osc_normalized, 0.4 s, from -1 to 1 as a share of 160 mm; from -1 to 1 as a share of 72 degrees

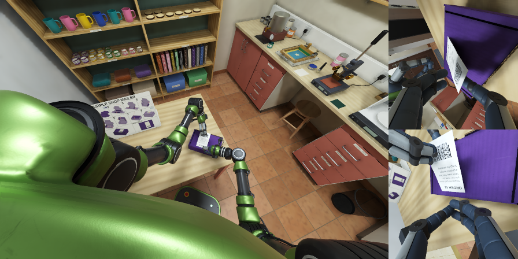R 419 75 925, 15 56 -81, 15 -82 -55, 0, tips 0 -6 144, 12 2 146, -12 2 146. L 529 121 936, -54 -48 -69, 76 7 -65, 23, tips 0 21 145, 12 -19 146, -12 -19 147. Base. Camera 95 26 1747, 46 19 -86, 38 -93 0

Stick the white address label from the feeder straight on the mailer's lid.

[0.135, 0.102, -0.045, 0.000, 0.000, 0.000, 1.00, 0.000, 0.000, 0.000, 0.000, 0.000, 0.000, 0.000, 0.000, 0.000, 0.026, 0.002, -0.127, 0.004, -0.069, -0.002, 0.65, 0.000, 0.000, 0.000, 0.000, 0.000, 0.000, 0.000, 0.000, 0.000, 0.000, 0.000, 0.000]
